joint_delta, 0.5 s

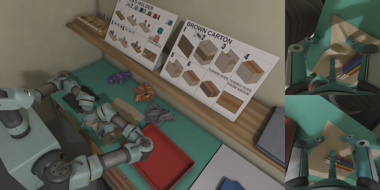R joints 75 20 -84 118 -143 120 146, 383 -36 37, -1 0 -100, 1 100 0, 50, tips 0 -33 147, 28 16 147, -29 16 147. L joints 68 32 -81 128 -150 123 111, 361 107 18, 1 0 -100, 51 86 1, 79, tips 0 47 146, 42 -24 147, -41 -24 146. Torso joints 293. Base. Camera 47 -579 1043, 53 46 -71, 70 -71 6

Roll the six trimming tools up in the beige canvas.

R500500500499500500499501t500500500i500500500m500500500 L492499495494493492499501t500499500i500500500m500500500 B500500500
